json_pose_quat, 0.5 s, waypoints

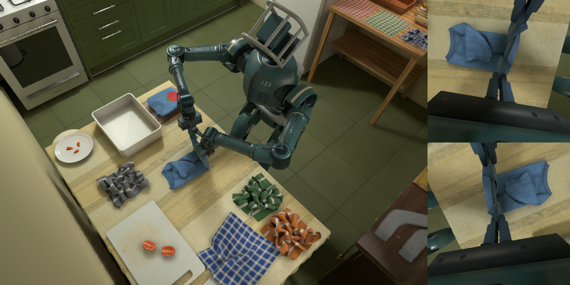R 456 -66 913, 7 25 -96, 99 -10 4, 5. L 475 53 910, 1 -25 -97, -100 8 -3, 5. Base. Camera 952 732 2180, -36 -45 -82, -79 61 1
{"right": {"position": [0.456, -0.066, 0.913], "rotation": [0.072, -0.734, -0.666, -0.111], "gripper": 0.005}, "left": {"position": [0.475, 0.053, 0.910], "rotation": [0.080, 0.672, -0.730, 0.094], "gripper": 0.005}, "base": [0.000, 0.000, 0.000]}

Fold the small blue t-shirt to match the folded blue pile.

{"right": {"position": [0.520, -0.071, 0.883], "rotation": [0.084, -0.731, -0.669, -0.103], "gripper": 0.004}, "left": {"position": [0.539, 0.049, 0.882], "rotation": [0.084, 0.672, -0.730, 0.087]}}
